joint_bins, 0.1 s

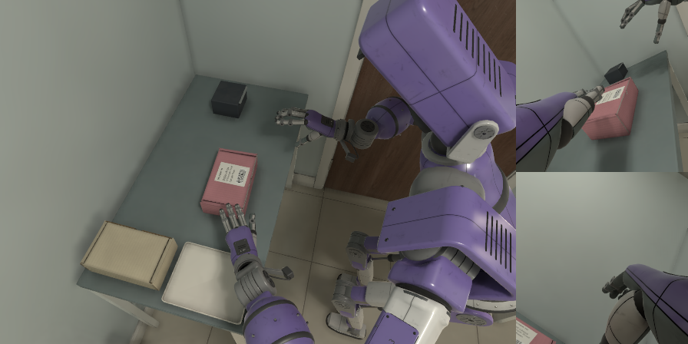R joints 24 58 -39 140 -57 -47 92, 450 -144 923, 80 19 -57, 55 12 82, 96, tips 15 -12 123, 22 106 124, 4 106 125, -13 107 122. L joints 62 79 -62 119 87 -15 -20, 444 199 830, 20 -27 -94, -65 68 -34, 29, tips 55 -104 74, 26 -143 97, 4 -154 102, -18 -145 98. Torso joints 389. Base. Camera 269 489 1670, 23 -51 -83, -91 -41 -1

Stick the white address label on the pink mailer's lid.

128 128 128 128 128 128 128 254 128 128 128 128 128 128 128 128 128 128 128 128 127 130 128 128 141 129 115 78 128 128 128 128 128 128 128 128 128 128 128 128 128 128 128 128
